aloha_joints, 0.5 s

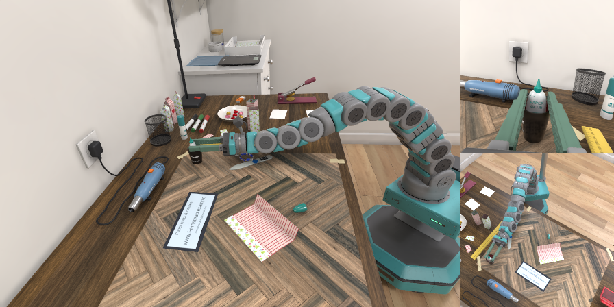R joints 25 14 -1 17 30 -9 154, 844 -418 828, 81 -59 2, -59 -81 0, 32. Torso joints 201. Camera 1152 316 1288, -44 -72 -54, -82 57 -9
[0.441, 0.245, -0.025, 0.304, 0.532, -0.149, 2.687, 0.40, 0.201]

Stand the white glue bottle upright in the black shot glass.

[0.440, 0.245, -0.025, 0.303, 0.536, -0.149, 2.683, 0.58, 0.201]
